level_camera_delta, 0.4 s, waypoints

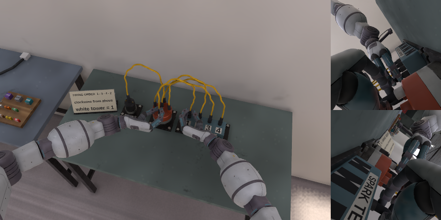R 104 1030 680, -5 0 100, -100 -1 -5, 7, tips 19 42 153, 34 71 156, 6 68 155. L -51 1014 679, 68 -1 74, -74 1 68, 6, tips 19 -45 153, 35 -75 155, 3 -70 155. Camera 1149, -1 83 56, 100 2 0

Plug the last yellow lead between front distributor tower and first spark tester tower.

R499505500499500500503t502497500i500505499m504508499 L500506500500500501505t503506500i499498499m505493499
